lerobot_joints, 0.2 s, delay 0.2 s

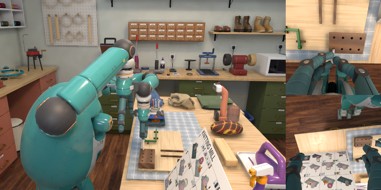R joints 118 88 -58 117 130 -112 -23, 307 -257 1218, 0 0 -100, 0 100 0, 126, tips 0 -75 146, 12 74 147, -12 74 147. L joints 102 40 -67 115 -81 94 8, 348 13 1012, 0 1 -100, 1 -100 -1, 0, tips 0 7 146, 12 -6 147, -12 -7 147. Torso joints 467. Base. Camera 435 -989 1540, -9 95 -30, 100 9 1
{"right_j1.pos": 118.3, "right_j2.pos": 88.1, "right_j3.pos": -57.8, "right_j4.pos": 117.1, "right_j5.pos": 130.2, "right_j6.pos": -112.4, "right_j7.pos": -23.0, "right_grip.pos": 100, "right_thumb_x.pos": 0.0, "right_thumb_y.pos": -74.9, "right_thumb_z.pos": 145.6, "right_index_x.pos": 11.5, "right_index_y.pos": 73.7, "right_index_z.pos": 146.7, "right_middle_x.pos": -11.5, "right_middle_y.pos": 73.7, "right_middle_z.pos": 146.7, "left_j1.pos": 102.5, "left_j2.pos": 40.3, "left_j3.pos": -66.8, "left_j4.pos": 115.2, "left_j5.pos": -81.2, "left_j6.pos": 94.5, "left_j7.pos": 8.1, "left_grip.pos": 0, "left_thumb_x.pos": 0.0, "left_thumb_y.pos": 7.4, "left_thumb_z.pos": 145.6, "left_index_x.pos": 11.5, "left_index_y.pos": -6.4, "left_index_z.pos": 146.9, "left_middle_x.pos": -11.5, "left_middle_y.pos": -7.2, "left_middle_z.pos": 146.7, "t1.pos": 467.1, "forward.pos": 0.0, "left.pos": 0.0, "turn_left.pos": 0.0}

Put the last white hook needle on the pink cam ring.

{"right_j1.pos": 118.2, "right_j2.pos": 88.2, "right_j3.pos": -57.8, "right_j4.pos": 117.1, "right_j5.pos": 130.2, "right_j6.pos": -112.4, "right_j7.pos": -23.1, "right_grip.pos": 100, "right_thumb_x.pos": 0.0, "right_thumb_y.pos": -74.9, "right_thumb_z.pos": 145.6, "right_index_x.pos": 11.5, "right_index_y.pos": 73.6, "right_index_z.pos": 146.7, "right_middle_x.pos": -11.5, "right_middle_y.pos": 73.6, "right_middle_z.pos": 146.8, "left_j1.pos": 101.0, "left_j2.pos": 53.4, "left_j3.pos": -62.3, "left_j4.pos": 121.3, "left_j5.pos": -76.0, "left_j6.pos": 97.4, "left_j7.pos": 6.6, "left_grip.pos": 0, "left_thumb_x.pos": 0.0, "left_thumb_y.pos": 5.0, "left_thumb_z.pos": 144.7, "left_index_x.pos": 11.5, "left_index_y.pos": -5.0, "left_index_z.pos": 146.4, "left_middle_x.pos": -11.5, "left_middle_y.pos": -4.7, "left_middle_z.pos": 145.8, "t1.pos": 467.1, "forward.pos": 0.0, "left.pos": 0.0, "turn_left.pos": 0.0}
